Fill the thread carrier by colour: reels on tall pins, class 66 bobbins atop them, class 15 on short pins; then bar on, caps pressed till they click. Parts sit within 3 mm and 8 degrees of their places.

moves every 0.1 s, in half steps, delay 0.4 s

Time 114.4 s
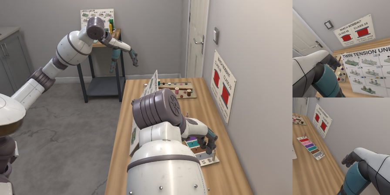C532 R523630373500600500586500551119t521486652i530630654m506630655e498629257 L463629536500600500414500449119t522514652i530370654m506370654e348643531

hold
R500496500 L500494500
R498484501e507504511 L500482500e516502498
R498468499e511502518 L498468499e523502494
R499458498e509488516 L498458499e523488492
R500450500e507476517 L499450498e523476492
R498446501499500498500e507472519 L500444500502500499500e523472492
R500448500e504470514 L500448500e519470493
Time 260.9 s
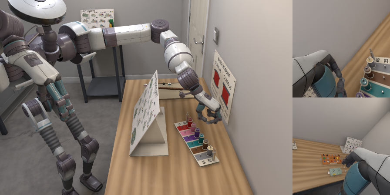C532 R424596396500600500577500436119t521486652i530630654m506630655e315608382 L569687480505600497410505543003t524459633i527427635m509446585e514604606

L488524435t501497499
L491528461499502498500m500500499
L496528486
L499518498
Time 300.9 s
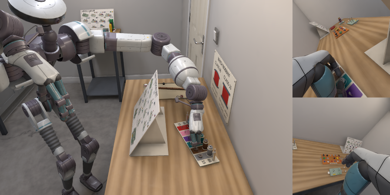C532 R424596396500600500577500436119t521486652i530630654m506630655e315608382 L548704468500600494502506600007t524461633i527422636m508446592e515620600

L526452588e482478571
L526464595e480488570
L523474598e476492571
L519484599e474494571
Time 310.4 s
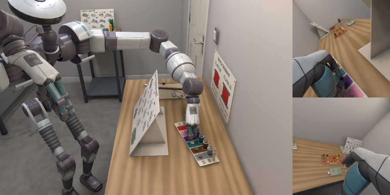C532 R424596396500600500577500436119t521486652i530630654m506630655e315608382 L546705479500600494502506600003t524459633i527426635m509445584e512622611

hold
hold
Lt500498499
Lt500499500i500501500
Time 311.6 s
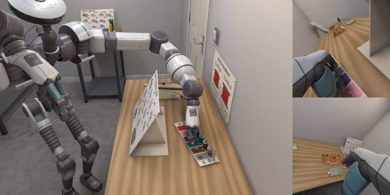C532 R424596396500600500577500436119t521486652i530630654m506630655e315608382 L546708479500600494502506600006t524461633i527424635m509445584e512623610

L501466502
L502442516e498470521
L505426534e494462537
L508426558
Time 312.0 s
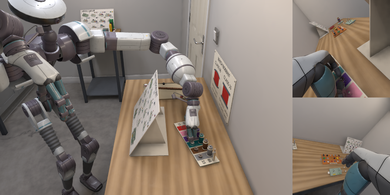C532 R424596396500600500577500436119t521486652i530630654m506630655e315608382 L546707479500600494502506600008t524462633i526422635m509446591e512623610

L507446585
L507464600501502502500
L504478605501506502500
L498490606501508502500e463492578
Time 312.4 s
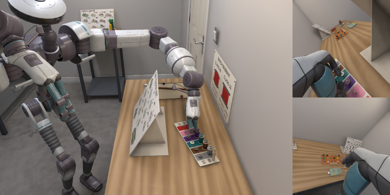C532 R424596396500600500577500436119t521486652i530630654m506630655e315608382 L547694484501600494502506600008t524462633i526421635m509446592e512617615

L494496605501508502500e461486577
L491500604501510502500
L489502605502512501500
L483506604502514501500
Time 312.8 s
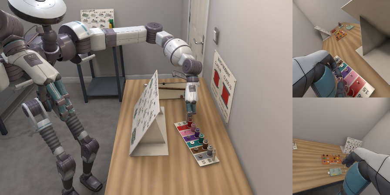C532 R424596396501600500577500436119t521486652i530630654m506630655e315608382 L548687506501600494505506600008t524462633i526421635m509446593e505615633

L480508603501514502500
L478510601501514502500
L476510600501514502500
L471510597502514501500
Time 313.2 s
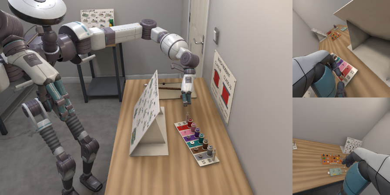C532 R424596396501600500577500436119t521486652i530630654m506630655e316608382 L545687531500600494514506599008t524462633i526421635m509446593e493613653

L468510596502514501500
L464512595501516502500
L462512595501516502500
L459512594502516501500
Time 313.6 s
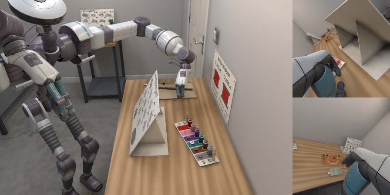C532 R424596396501600500577500436119t521486652i530630654m506630655e316608382 L540688551500600494523506597008t524462633i526421635m509446593e485612664

L456510591502516501500
L451510588501516502500e447492540
L449512587501516502500
L446512583501516502500
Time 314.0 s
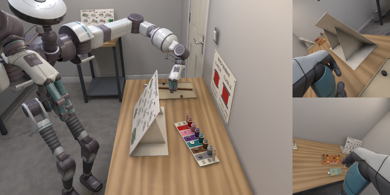C532 R424596396500600500577500436119t521486652i530630654m506630655e316608382 L531691574499600494535506594008t524462633i526421635m509446593e470608677

L442514582503516503500
L439512581502516501500
L436512578501516502500e440488529
L432512577501516502500e437490528
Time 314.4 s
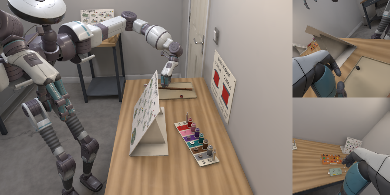C532 R424596396500600500577500436119t521486652i530630654m506630655e315608382 L520693593499600494546506589008t524462633i526421635m509446593e457605686

L431514573501516502500e437486526
L427520568502514501500e436484524
L430524561502512501500
L440532547501508502500
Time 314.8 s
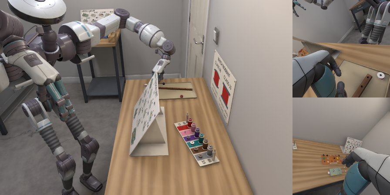C532 R424596396500600500577500436119t521486652i530630654m506630655e315608382 L509695608498600494555506584008t524462633i526421635m509446593e447602692

L457538532
L478536517
L493530506
L500516500
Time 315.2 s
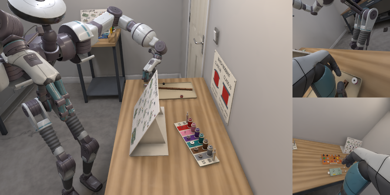C532 R424596396501600500577500436119t521486652i530630654m506630655e315608382 L492701623498600495563506578008t524462633i526421635m509446593e430599698

hold
L498500501
hold
hold
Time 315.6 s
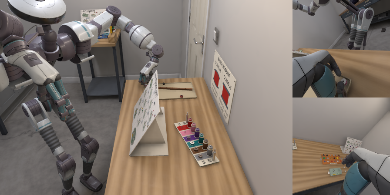C532 R424596396500600500577500436119t521486652i530630654m506630655e315608382 L489707625497600495563506578008t524462633i526421635m509446593e430599697

hold
L502504499
L502510499
L500512500
L500510500
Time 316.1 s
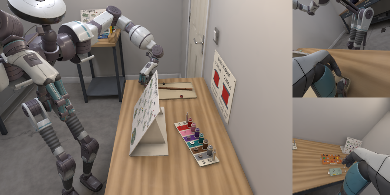C532 R424596396500600500577500436119t521486652i530630654m506630655e315608382 L489707625497600495563506578008t524462633i526421635m509446593e430598698

L500506500
L500504500
hold
hold
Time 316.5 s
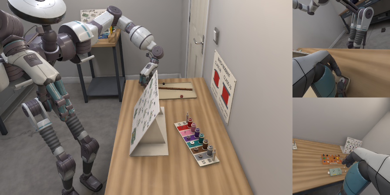C532 R424596396500600500577500436119t521486652i530630654m506630655e315608382 L489709625497600495563506578008t524462633i526421635m509446593e432599697

hold
Lt500497500i500504500
Lt500495500i501505500
Li501505500
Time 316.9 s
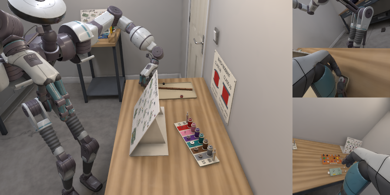C532 R424596396500600500577500436119t521486652i530630654m506630655e315608382 L489710625497600495563506578008t524462633i526421635m509446593e432599697

Lt500501500i500501500
Lt500500499i500502498m500500499
Lt500499499i500502498m500500496
L500492500t501498499i501503499
L502476499i500502500m500500496
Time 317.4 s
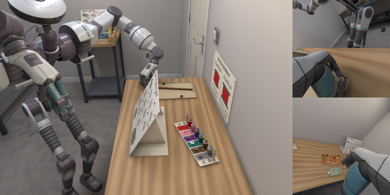C532 R424596396500600500577500436119t521486652i530630654m506630655e315608382 L489709625497600495563506578003t524459633i527425636m509446593e432599697

L516462489m500500496
L538452473501498502500t500497499m500500496e517508495
L559454457501494502500i500502499m500500496e537516490
L570464444500490500500e552516484
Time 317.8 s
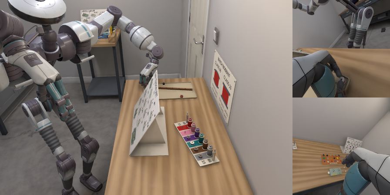C532 R424596396500600500577500436119t521486652i530630654m506630655e315608382 L489707625497600495563506578003t524459633i527426635m509446589e431598697

L573474434500488500500e561514479
L568480430500486500500e565514474
L563480427500486500500e561512473
L560482423499484498500e555514475
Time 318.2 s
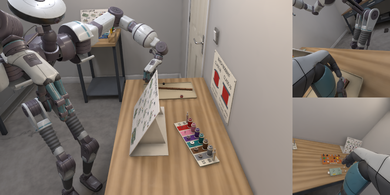C532 R424596396501600500577500436119t521486652i530630654m506630655e315608382 L498698618497600495560506580003t524459633i527426635m509445584e435600696

L557484422499484498500e555516473
L555486419499484498500
L548488416499484498500
L547488413499484498500
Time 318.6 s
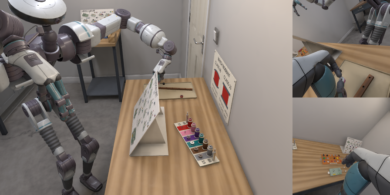C532 R424596396500600500577500436119t521486652i530630654m506630655e315608382 L513694603496600495552506585003t524459633i527426635m509445583e449603691

L542488412499484498500
L540488410498486499500
L537490409498486499500
L535492408499484498500
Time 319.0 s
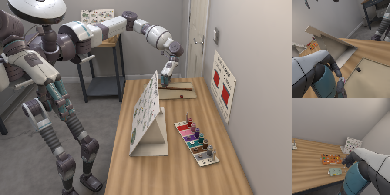C532 R424596396500600500577500436119t521486652i530630654m506630655e315608382 L526690582497600495540505592003t524459633i527426635m509445583e465606681

L530492407499484498500
L528494405499486498500
L525494402499486498500
L521496403499486498500
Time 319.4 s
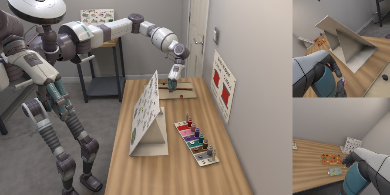C532 R424596396500600500577500436119t521486652i530630654m506630655e315608382 L534688562497600495529506595003t524459633i527426635m509445583e477609672

L519498402497486497500e544506449
L516500400497486497500
L514500399499488498500
L512506399499488498500
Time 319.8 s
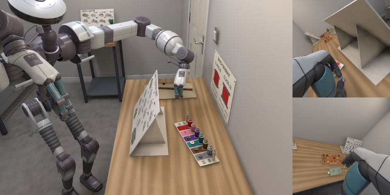C532 R424596396500600500577500436119t521486652i530630654m506630655e315608382 L539687543498600495520505598003t524459633i527426635m509445583e486611663

L509510398499488498500e543506430
L505516397499490498500e541504429
L502524402499492498500e539508423
L500534409499494498500e532512429
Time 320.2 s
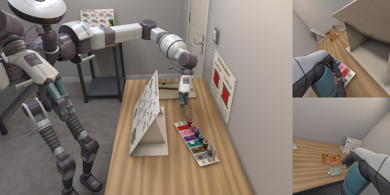C532 R424596396500600500577500436119t521486652i530630654m506630655e315608382 L542687521499600495511505599003t524459633i527426635m509445583e496613649

L498544426
L497554451499498496500
L499548475
L498538492
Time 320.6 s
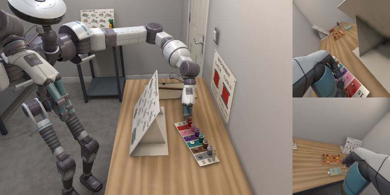C532 R424596396500600500577500436119t521486652i530630654m506630655e315608382 L543692497499600495503505600003t524459633i527426635m509445583e507616629

L498522501
L501510502
hold
hold
